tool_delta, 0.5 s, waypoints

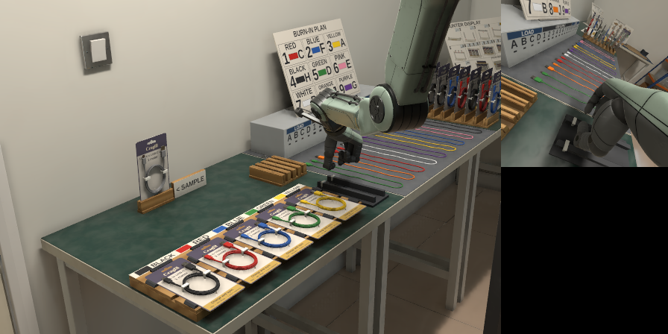R 230 639 1586, -13 99 9, 72 3 70, 10, tips 22 36 129, 23 78 131, 8 53 89, -13 48 80. Base. Camera 679, -1 37 93, 100 4 0

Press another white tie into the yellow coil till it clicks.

R500507515499501501501t500500500i500500500m500500500r500500500 B500500500
